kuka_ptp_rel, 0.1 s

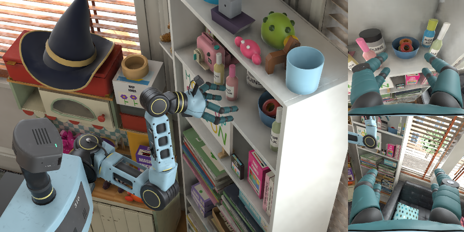R joints -10 39 63 121 128 -90 39, 323 -339 1405, 56 82 -11, 81 -52 26, 112, tips 19 -66 131, 19 66 131, -19 66 131, -19 -66 131. L joints 80 -17 11 112 -56 -107 71, 470 373 1580, 76 54 -36, 58 -81 0, 73, tips 19 45 131, 19 -44 131, -19 -44 131, -19 45 131. Torso joints 886. Camera 735 -711 2695, -25 65 -72, 95 30 -6

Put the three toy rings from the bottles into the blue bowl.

L: PTP_REL {A1 -0.25, A2 -0.06, A3 -0.02, A4 0.45, A5 0.26, A6 0.23, A7 0.02}
L: GRIP(72.9)
